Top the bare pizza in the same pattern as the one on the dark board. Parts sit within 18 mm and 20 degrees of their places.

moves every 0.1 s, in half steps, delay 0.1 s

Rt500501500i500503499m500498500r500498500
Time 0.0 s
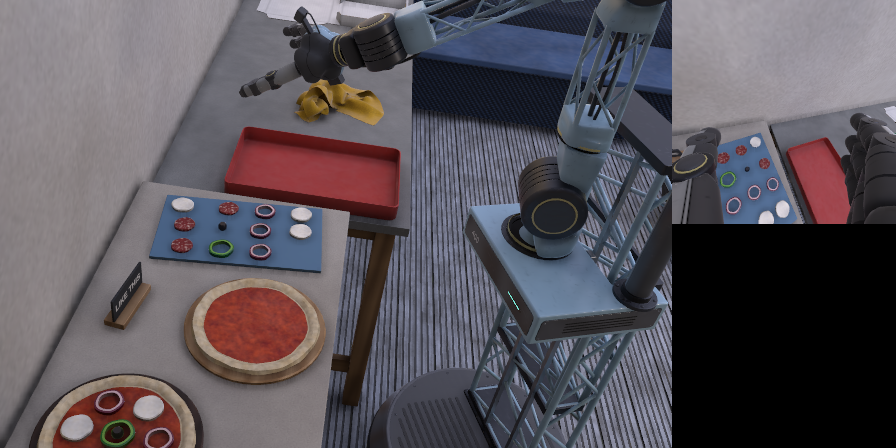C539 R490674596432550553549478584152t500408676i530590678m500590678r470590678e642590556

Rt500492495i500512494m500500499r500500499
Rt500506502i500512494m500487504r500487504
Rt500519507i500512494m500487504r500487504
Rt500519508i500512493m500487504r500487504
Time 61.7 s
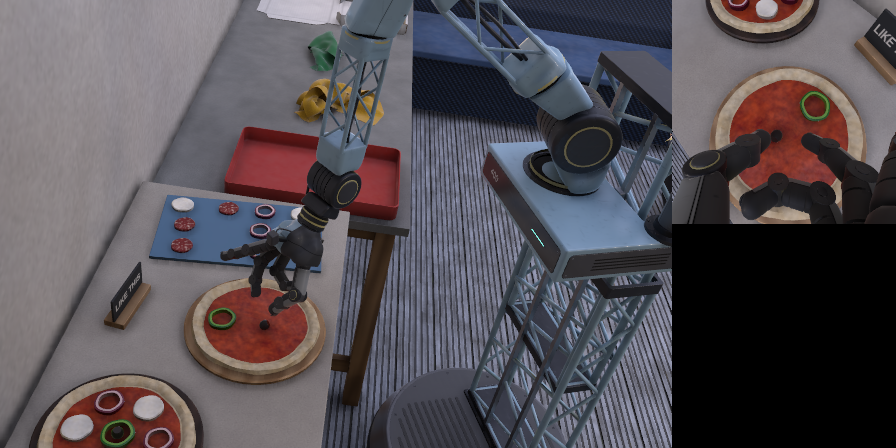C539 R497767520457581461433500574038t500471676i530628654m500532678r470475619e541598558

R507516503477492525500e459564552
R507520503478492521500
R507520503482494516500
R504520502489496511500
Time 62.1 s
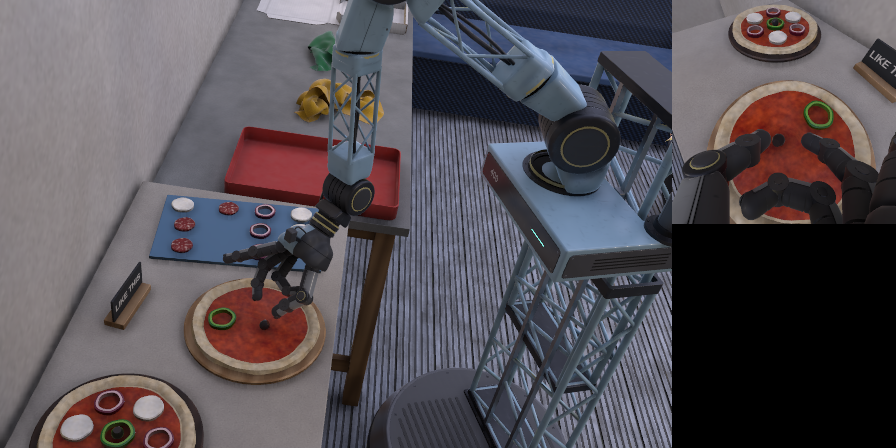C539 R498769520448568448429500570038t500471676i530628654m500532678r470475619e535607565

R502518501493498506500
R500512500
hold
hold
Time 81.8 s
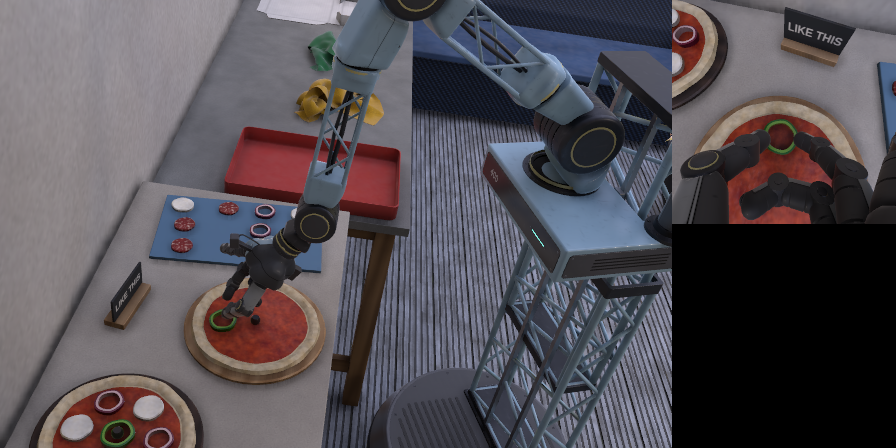C539 R477770519444582496492500600029t500471676i530628654m500523680r470475619e541601537

Rm500503499
Rm500503499
Rm500503499
Rm500504499
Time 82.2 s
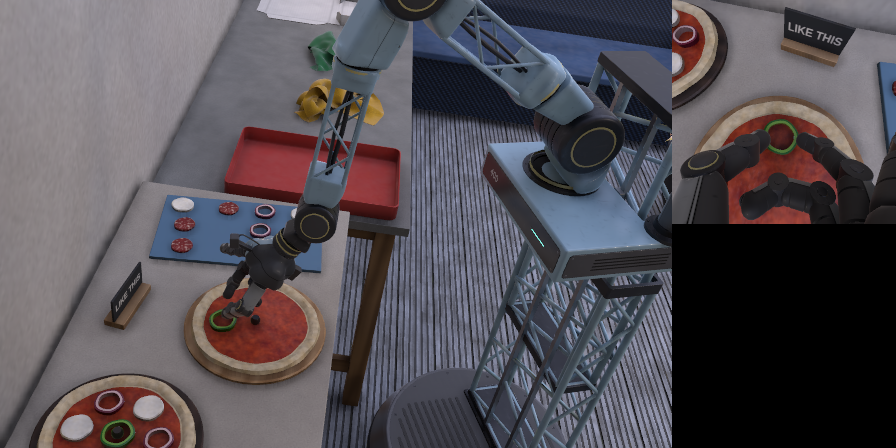C539 R477770519444583496492500600032t500471676i530628654m500526679r470475619e541601537

Rm500505500
hold
hold
R500500500500498500500
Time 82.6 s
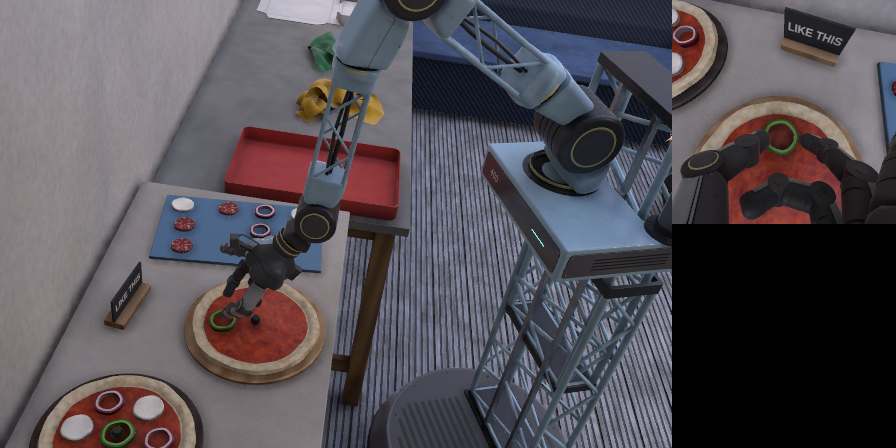C539 R477770519444583496492500600037t500471676i530628654m500531678r470475619e541601537

R498502499500496500500
R496506498500492500500
R495510496500490500500
R496510498
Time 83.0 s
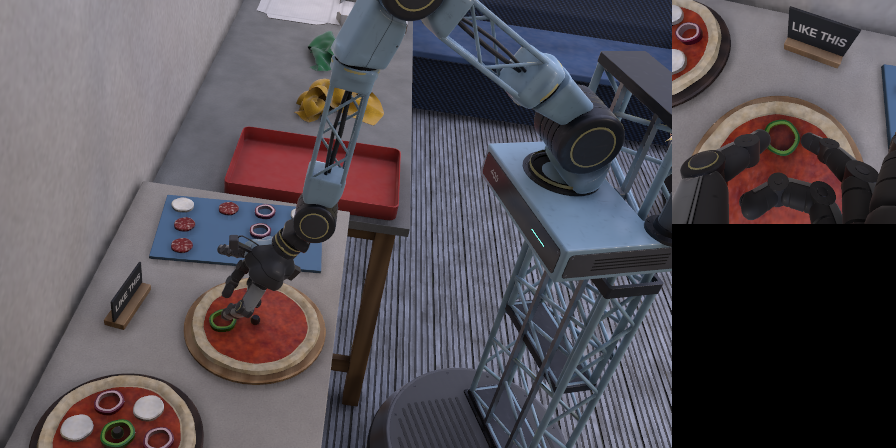C539 R477771518444583493487500599038t500471676i530628654m500532678r470475619e539602540

R498508499500496500500
hold
R500502500
hold
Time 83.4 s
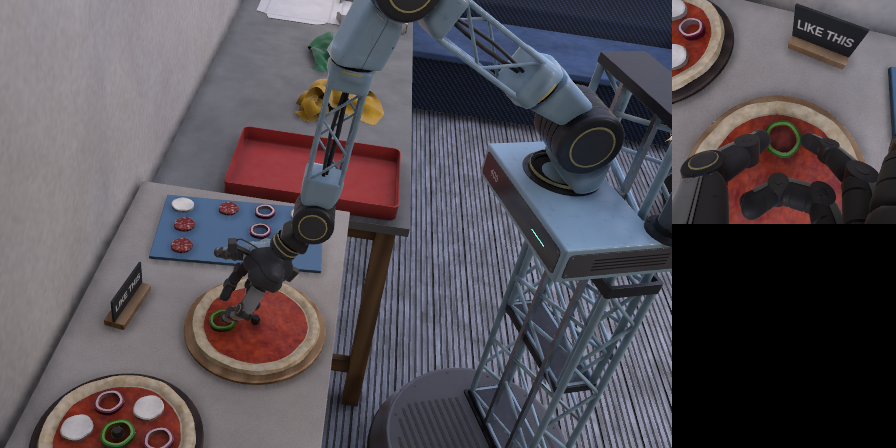C539 R476772518444583492485500599038t500471676i530628654m500532678r470475619e539603540

hold
R498508499
R496516500
R496522500
R496520498
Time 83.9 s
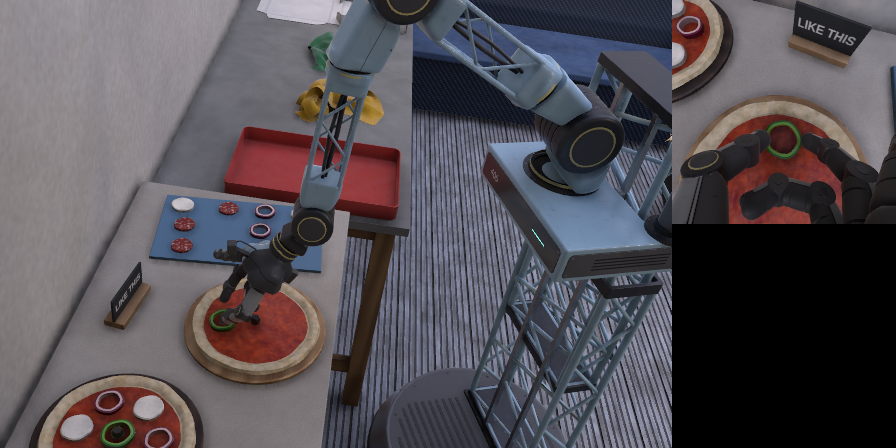C539 R476774518444583492485500599038t500471676i530628654m500532678r470475619e538605540

R498516499
R500510500
hold
R500500500
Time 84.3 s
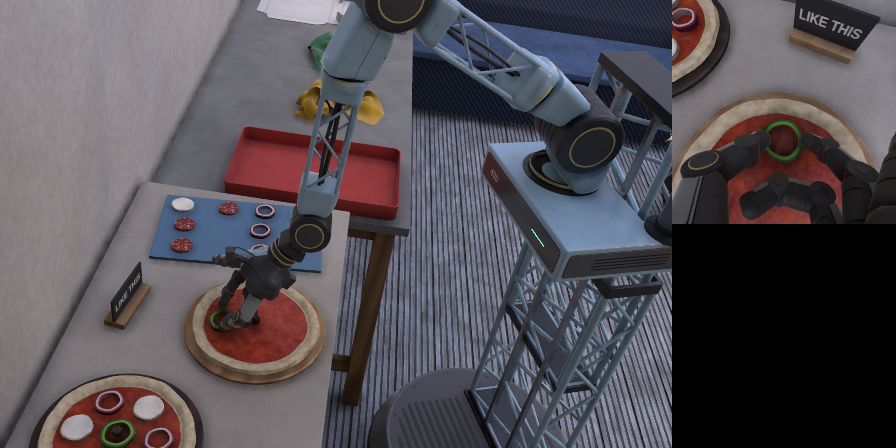C539 R475777518444583492485500599038t500471676i530628654m500532678r470475619e535608540

R500500500
hold
Rm500496501
Rm500497501
Rm500497501
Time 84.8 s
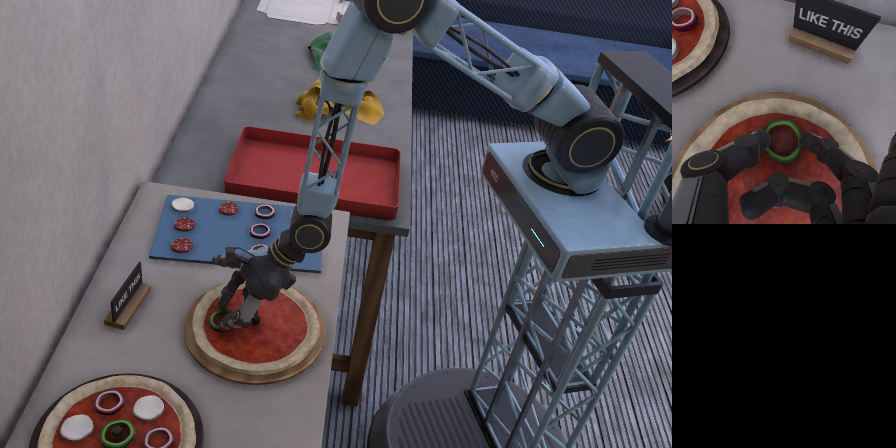C539 R475777518444583492485500599037t500471676i530628654m500531679r470475619e535608540

Rm500496501
Rm500496500
Rm500495500
Rm500495500
